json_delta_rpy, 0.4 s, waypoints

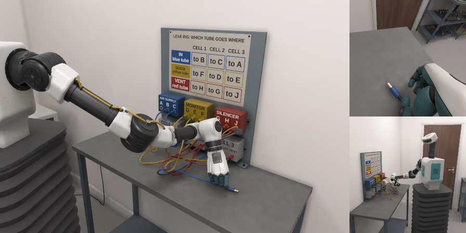R 233 -735 38, 22 -21 -95, -96 -21 -17, 10, tips 17 29 106, 17 66 108, 6 43 75, -10 40 66, -21 39 60. Base. Camera -641 -739 636, 91 22 -36, 24 -97 1

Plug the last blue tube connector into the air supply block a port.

{"arm": {"position": {"x": 13.6, "y": -4.5, "z": -43.7}, "rotation": {"roll": -1.5, "pitch": -0.3, "yaw": -2.8}, "thumb": {"thumb_x": -0.7, "thumb_y": -0.9, "thumb_z": 0.7}, "index": {"index_x": -0.3, "index_y": 0.4, "index_z": -0.3}, "middle": {"middle_x": 0.0, "middle_y": -0.2, "middle_z": 0.5}, "ring": {"ring_x": -0.1, "ring_y": -0.3, "ring_z": -0.5}, "little": {"little_x": 0.3, "little_y": 0.1, "little_z": 0.1}}, "base": {"forward": 0.0, "left": -0.2, "turn_left": 0.0}}
